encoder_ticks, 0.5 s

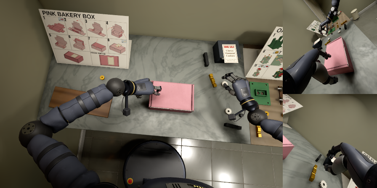R joints 55 65 -95 103 -61 -28 134, 576 -251 120, 59 24 -77, 71 29 64, 27, tips 15 26 124, 24 67 125, 6 67 125, -10 40 66, -22 39 59. L joints 54 57 -75 110 91 -39 -35, 466 131 129, 7 -17 -98, -29 94 -18, 76, tips 15 -4 125, 23 -95 127, 6 -95 125, -10 -40 66, -22 -39 59. Torso joints 844. Base. Camera 245 155 947, 26 1 -97, 10 -100 1
2670,2788,971,3217,1359,1729,3573,27,15,26,124,24,67,125,6,67,125,-10,40,66,-22,39,59,2665,2702,1194,3295,3084,1609,1654,76,15,-4,125,23,-95,127,6,-95,125,-10,-40,66,-22,-39,59,844,0,0,2048

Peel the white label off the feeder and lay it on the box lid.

2619,2643,1016,2960,1286,1562,3697,27,15,26,124,24,67,125,6,68,125,-10,40,66,-21,39,60,2600,2754,1251,3270,3194,1727,1583,67,15,-11,125,24,-104,125,6,-85,125,-10,-40,66,-21,-39,59,842,0,0,2048
